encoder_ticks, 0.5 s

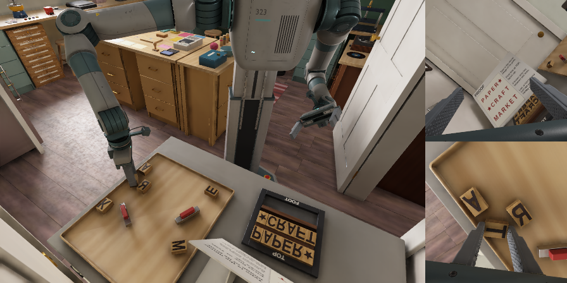R joints 73 78 -108 109 -106 59 -69, 432 -508 875, 0 0 -100, 96 27 0, 44. L joints -42 14 -4 137 111 -21 36, 360 127 1059, 83 -54 15, -32 -67 -67, 128. Torso joints 847. Base. Camera 968 -223 1530, -75 1 -66, 0 100 2
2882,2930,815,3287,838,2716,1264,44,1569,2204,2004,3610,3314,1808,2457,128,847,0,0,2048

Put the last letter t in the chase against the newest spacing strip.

2953,2915,817,3366,845,2796,1378,34,1570,2205,2004,3609,3315,1808,2457,128,848,0,0,2048
